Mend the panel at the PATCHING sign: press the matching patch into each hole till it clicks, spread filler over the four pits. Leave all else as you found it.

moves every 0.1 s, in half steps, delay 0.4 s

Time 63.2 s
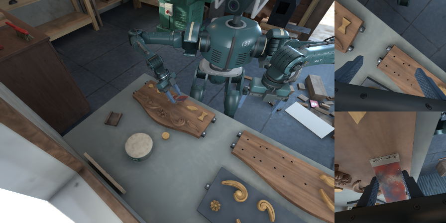C553 R513664394547580462562500579049e452625481 L584628349500600500597500476110e652586380

R530502476
R530502476
R526500478
R508480485e501492477
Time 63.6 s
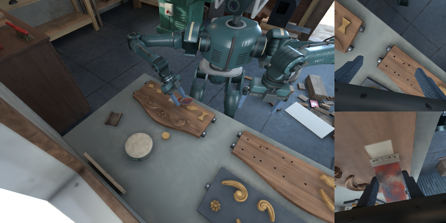C553 R519663390547580462562500579049e452627473 L584628349500600500597500476110e652586380

R483460493e500484500
R450460501
R425476505
R412490506
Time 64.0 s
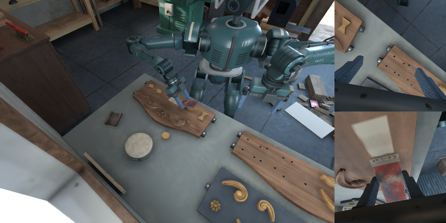C553 R523662386548579463562500579049e452627466 L584628349500600500597500476110e652587380

R416498505
R432500504
R449500502
R473500503
